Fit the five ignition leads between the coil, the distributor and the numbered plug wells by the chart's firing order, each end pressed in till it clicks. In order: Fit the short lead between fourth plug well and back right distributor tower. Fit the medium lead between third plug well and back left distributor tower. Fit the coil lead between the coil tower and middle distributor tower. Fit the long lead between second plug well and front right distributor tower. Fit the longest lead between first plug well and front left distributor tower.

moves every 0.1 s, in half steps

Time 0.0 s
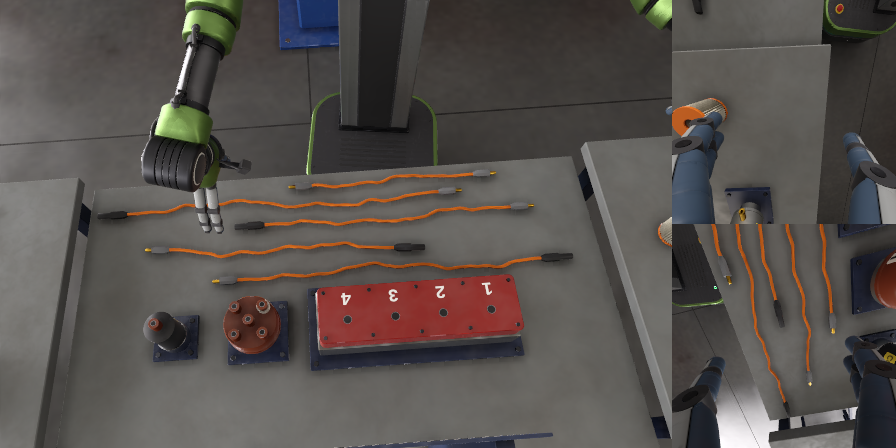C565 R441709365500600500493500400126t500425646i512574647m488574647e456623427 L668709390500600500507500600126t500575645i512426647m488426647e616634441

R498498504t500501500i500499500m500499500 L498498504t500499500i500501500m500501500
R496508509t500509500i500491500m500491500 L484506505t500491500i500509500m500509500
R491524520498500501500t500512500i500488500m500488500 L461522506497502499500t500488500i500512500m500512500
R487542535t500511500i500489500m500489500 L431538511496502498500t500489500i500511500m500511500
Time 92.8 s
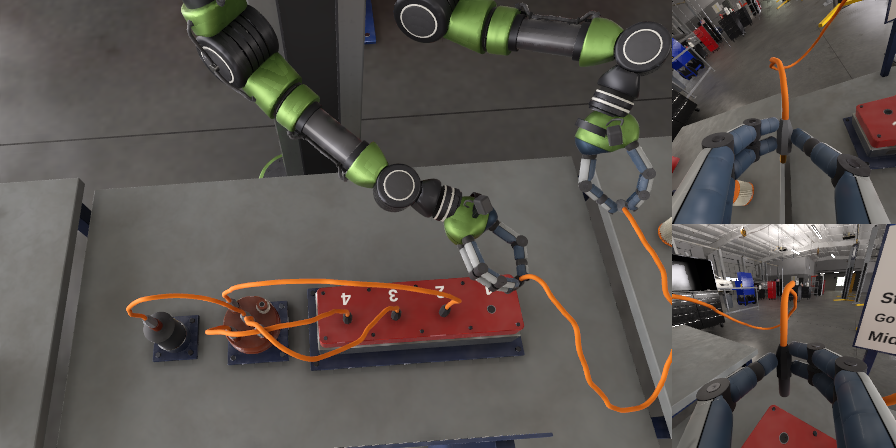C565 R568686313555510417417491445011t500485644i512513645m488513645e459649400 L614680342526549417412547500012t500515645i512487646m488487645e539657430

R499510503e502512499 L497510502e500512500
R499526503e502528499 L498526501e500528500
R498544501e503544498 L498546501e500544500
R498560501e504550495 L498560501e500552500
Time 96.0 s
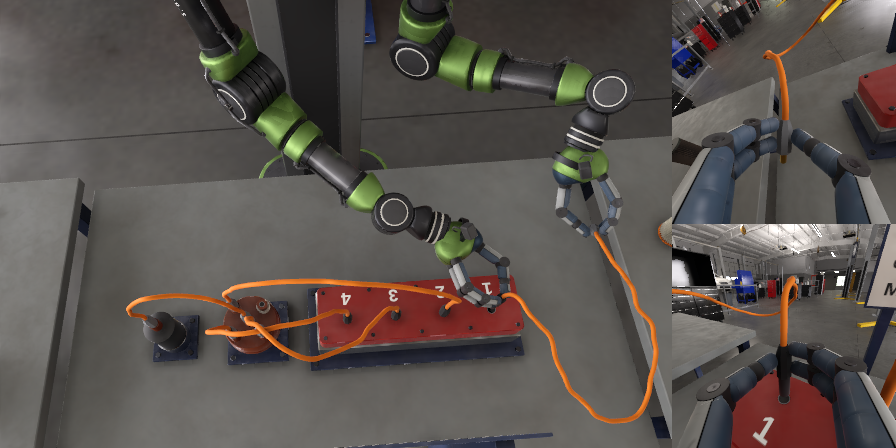C565 R568711313555510417417491445011t500485644i512513645m488513645e459675400 L614706342526549417412547500012t500515644i512487646m488487645e539682430

hold
hold
hold
hold
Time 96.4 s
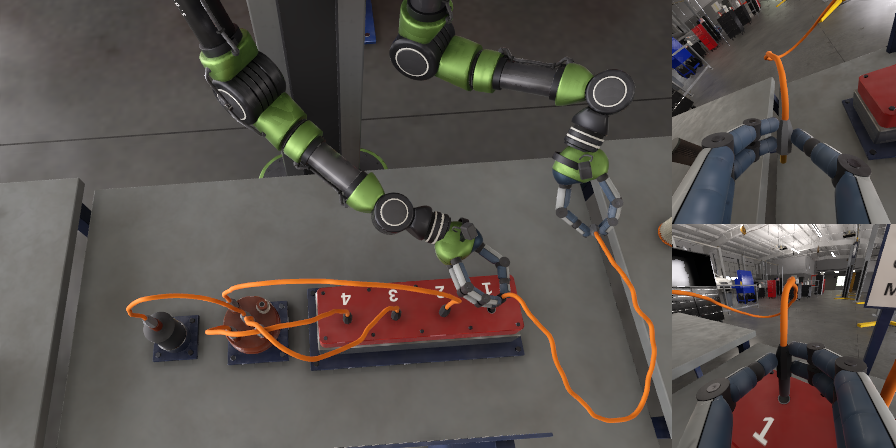C565 R568711313555510417417491445011t500485644i512513645m488513645e459675400 L614706342526549417412547500012t500515644i512487646m488487645e539682430

hold
hold
Ri500485493m500487495
hold
hold
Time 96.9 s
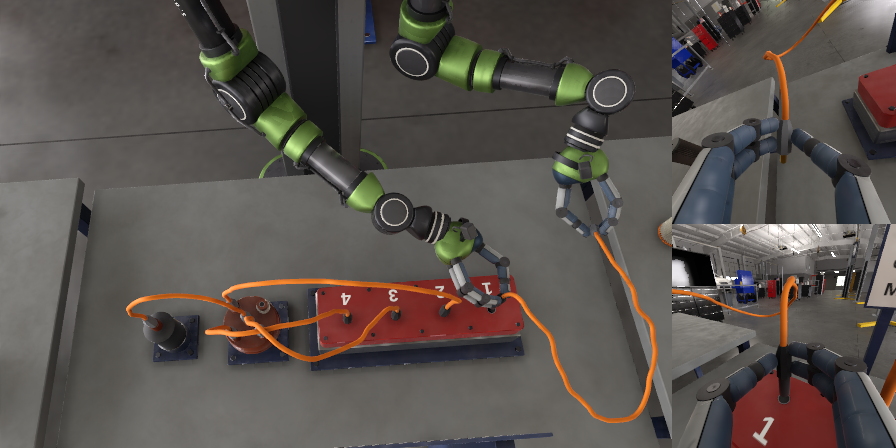C565 R568711313555510417417491445011t500485644i512513645m488513645e459675400 L614706342526549417412547500012t500515644i512487646m488487645e539682430

hold
hold
hold
hold
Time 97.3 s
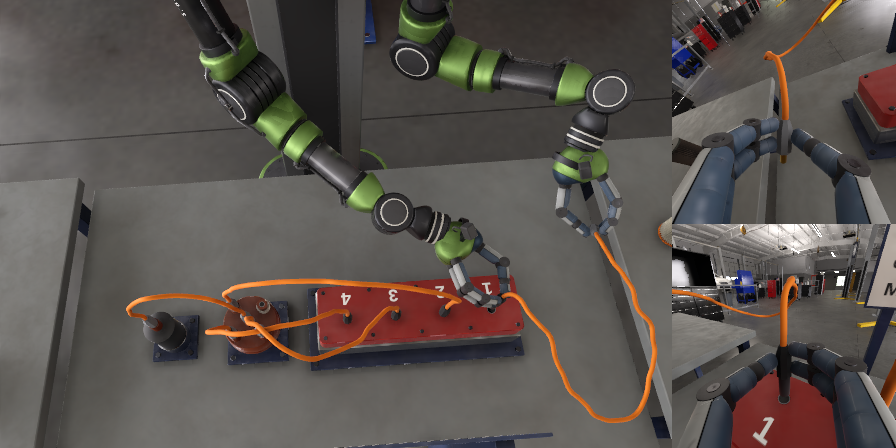C565 R568711313555510417417491445011t500485644i512513645m488513645e459675400 L614706342526549417412547500012t500515644i512487646m488487645e539682430

hold
Lt500482492m500511496
hold
hold
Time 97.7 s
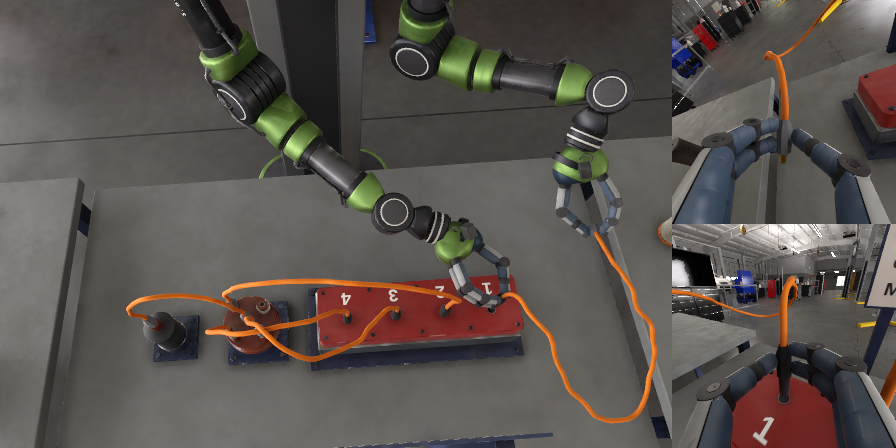C565 R568711313555510417417491445011t500485644i512513645m488513645e459675400 L614706342526549417412547500012t500515644i512486646m488486645e539682430

hold
hold
hold
hold
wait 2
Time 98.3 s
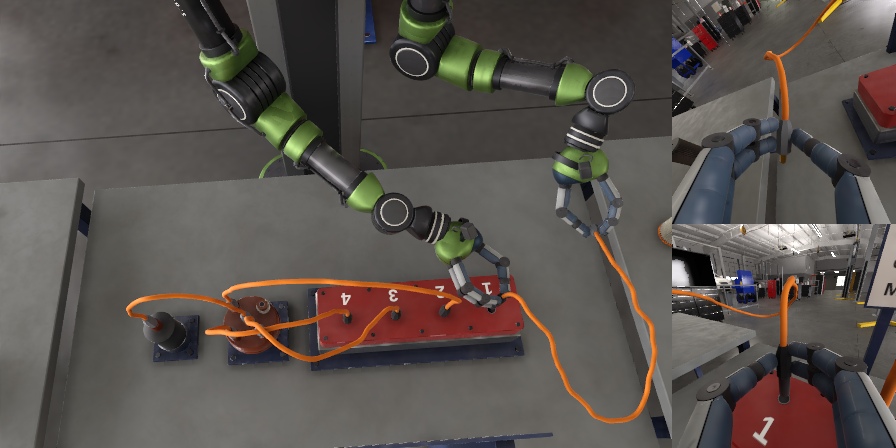C565 R568711313555510417417491445011t500485644i512513645m488513645e459675400 L614706342526549417412547500012t500515644i512486646m488486645e539682430

hold
hold
hold
hold
